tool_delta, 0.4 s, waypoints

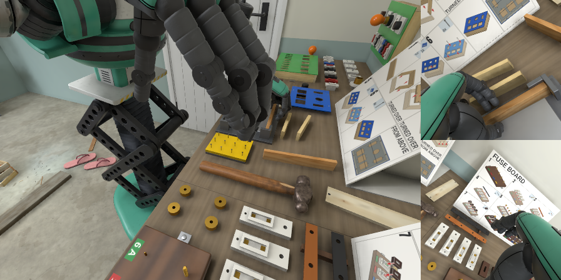R -19 88 171, 0 100 0, 92 0 -39, 96, tips 15 -12 123, 21 106 124, 4 106 125, -13 107 122, -28 104 102. L 196 347 566, 2 100 -1, -94 2 34, 24, tips 15 -27 125, 24 -67 126, 6 -66 125, -10 -40 66, -22 -39 59. Base. Camera 1185, -1 62 78, 100 2 0

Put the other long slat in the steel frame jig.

R500500500 L503498462500500503505t500503500i500497500m500497500r500500499l501499499 B500500500
